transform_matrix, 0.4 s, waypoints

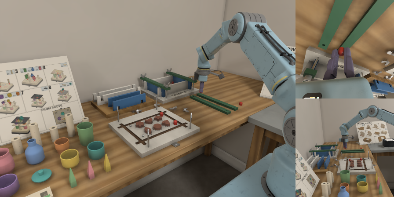R 646 -305 860, 0 0 -100, -71 71 0, 15. Camera -42 525 1251, 75 -53 -39, -58 -82 -1
matrix: -0.706 -0.708 0.003 0.646 -0.708 0.706 0.000 -0.305 -0.002 -0.002 -1.000 0.860; gripper: 0.015

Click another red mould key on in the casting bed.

matrix: -0.707 -0.707 0.001 0.628 -0.707 0.707 0.001 -0.153 -0.002 0.000 -1.000 0.861; gripper: 0.000
